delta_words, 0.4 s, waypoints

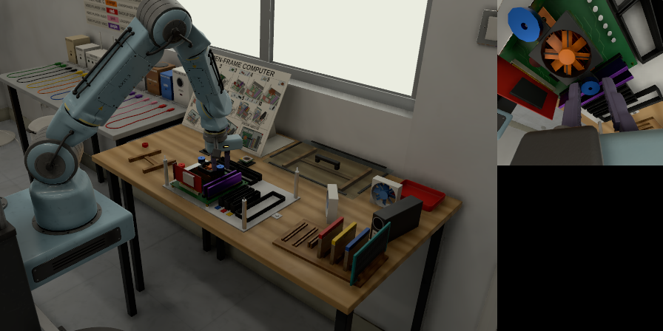R -94 660 1259, 0 100 0, 95 0 31, 28. Base. Camera 742, 0 46 89, 100 0 0

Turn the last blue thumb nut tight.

R right 5 near 5 ccw 36 B500500500
